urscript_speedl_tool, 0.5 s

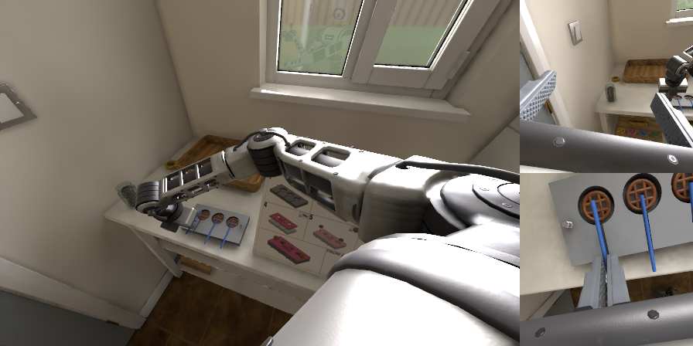R -229 508 311, 7 96 26, 96 0 -27, 4. L -518 151 -91, 6 7 100, 93 35 -8, 110. Base. Head -36 42. Camera 574, 0 67 74, 100 0 0

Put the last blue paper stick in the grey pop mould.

speedl(in_tool([-0.013, 0.000, 0.045, 0.01, 0.00, -0.02]), a=5) # right
rq_move(240) # right
speedl(in_tool([0.000, 0.000, 0.000, 0.00, 0.00, 0.00]), a=5) # left
rq_move(0) # left
set_base([0.000, 0.000, 0.000])
set_head([0.00, 0.00])
